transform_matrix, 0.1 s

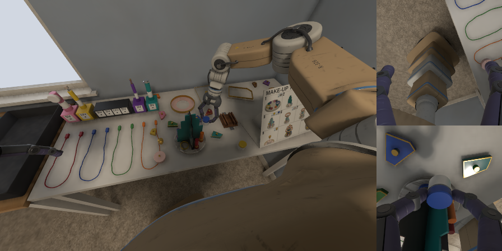R 432 -336 100, -9 20 -98, -92 -39 0, 30, tips 0 -23 146, 0 24 146. L 310 228 321, 0 0 -100, 76 -65 0, 126, tips 0 75 146, 0 -74 147. Base. Head -29 52. Camera 87 -37 609, 54 -30 -79, -48 -88 0
right matrix: 0.381 -0.920 -0.090 0.432 -0.898 -0.392 0.199 -0.336 -0.219 0.005 -0.976 0.100; gripper: 0.030; thumb: 0.000 -0.023 0.146; index: 0.000 0.024 0.146
left matrix: 0.647 0.763 0.000 0.310 0.763 -0.647 0.001 0.228 0.001 -0.001 -1.000 0.321; gripper: 0.126; thumb: 0.000 0.075 0.146; index: 0.000 -0.074 0.147
base: 0.000 0.000 0.000
head: -0.499 0.901

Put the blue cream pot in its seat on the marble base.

right matrix: 0.459 -0.882 -0.105 0.449 -0.860 -0.471 0.199 -0.301 -0.224 -0.001 -0.974 0.090; gripper: 0.016; thumb: 0.000 -0.011 0.142; index: 0.000 0.006 0.140
left matrix: 0.647 0.763 0.000 0.310 0.763 -0.647 0.000 0.229 -0.001 0.000 -1.000 0.321
